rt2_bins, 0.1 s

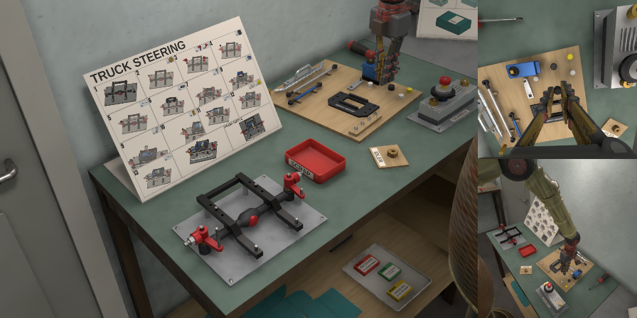R 609 -172 958, 0 0 -100, -100 -2 0, 15. Base. Camera -200 773 1621, 68 -40 -61, -55 -83 -7

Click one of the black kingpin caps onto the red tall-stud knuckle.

0 127 134 144 128 128 128 255 128 128 128
